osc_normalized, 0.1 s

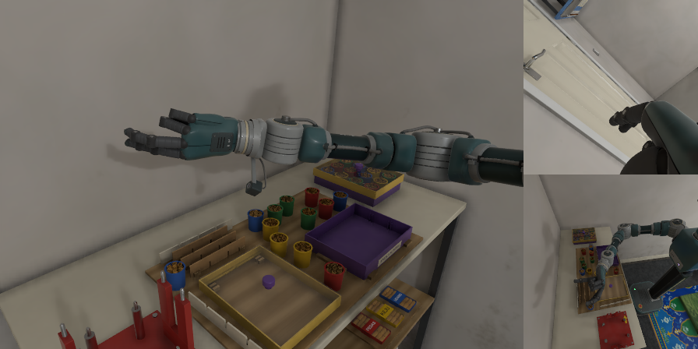R 701 151 1201, 91 37 17, -39 92 7, 96, tips 15 -12 123, 24 105 124, 6 106 125, -10 40 67, -21 39 59. Base. Camera 138 457 1412, 64 -64 -43, -70 -71 2

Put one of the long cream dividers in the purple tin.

[0.157, -0.162, -0.039, 0.168, 0.204, -0.186, -1.00, 0.000, 0.000, 0.000, 0.000, 0.000, 0.000, 0.000, 0.000, 0.000, 0.000, 0.000, 0.000, 0.000, 0.000, 0.000, 0.000, 0.000, 0.000]
